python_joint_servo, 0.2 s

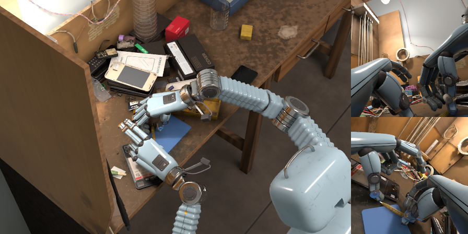R joints 95 53 -33 83 76 -68 0, 774 -47 791, 3 4 -100, 72 69 5, 21, tips 16 70 128, 25 107 127, 6 108 127, -11 108 123, -28 111 106. L joints 67 32 -29 115 -24 -64 81, 763 18 819, 71 -38 -60, -70 -24 -68, 108, tips 14 -29 126, 25 -155 128, 6 -155 127, -9 -63 72, -21 -61 62. Torso joints 70. Camera 79 683 2145, 39 -47 -79, -77 -64 0
right.servo_j([1.654, 0.919, -0.574, 1.443, 1.322, -1.180, -0.009])
right.gripper.move(0.021)
right.move_thumb(0.016, 0.070, 0.128)
right.move_index(0.025, 0.107, 0.127)
right.move_middle(0.006, 0.108, 0.127)
right.move_ring(-0.011, 0.108, 0.123)
right.move_little(-0.028, 0.111, 0.106)
left.servo_j([1.169, 0.566, -0.514, 2.013, -0.410, -1.114, 1.417])
left.gripper.move(0.108)
left.move_thumb(0.014, -0.029, 0.126)
left.move_index(0.025, -0.155, 0.128)
left.move_middle(0.006, -0.155, 0.127)
left.move_ring(-0.009, -0.063, 0.072)
left.move_little(-0.021, -0.061, 0.062)
torso.move(0.070)

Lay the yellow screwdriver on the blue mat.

right.servo_j([1.656, 0.918, -0.574, 1.444, 1.321, -1.181, -0.006])
right.move_ring(-0.011, 0.108, 0.122)
right.move_little(-0.027, 0.111, 0.106)
left.servo_j([1.169, 0.566, -0.514, 2.012, -0.412, -1.113, 1.418])
left.move_ring(-0.010, -0.063, 0.071)
left.move_little(-0.020, -0.061, 0.062)
